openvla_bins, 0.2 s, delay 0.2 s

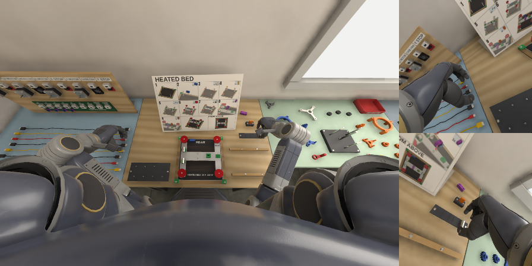R 314 -6 697, 0 45 90, 1 -90 45, 24, tips 15 20 124, 15 73 126, 6 44 74, -10 40 66, -21 39 59. L -341 39 580, 0 45 89, -1 89 -45, 44, tips 15 -17 124, 24 -76 126, 6 -76 125, -10 -40 66, -22 -39 60. Base. Head 0 63. Camera 685, 0 -45 -89

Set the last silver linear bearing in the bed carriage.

130 130 134 128 128 128 63 128 128 128 128 128 128 128 128 128 128 128 128 128 128 128 128 128 128 128 128 128 115 128 128 128 128 128 128 128 128 128 128 128 128 128 128 128 128 128 128 128 128
